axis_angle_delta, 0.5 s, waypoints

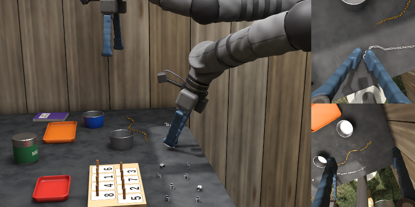R 614 -527 238, 0 0 -100, -50 -87 0, 124. L 536 -217 25, 30 -27 -92, -67 -74 0, 8. Camera 977 886 459, -33 -91 -27, -94 34 -1

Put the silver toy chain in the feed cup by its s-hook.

right position: 0.0 0.0 0.0
left position: -0.4 -1.7 2.1; rotation: 0.67 0.74 0.00 6.4; gripper: 0.9
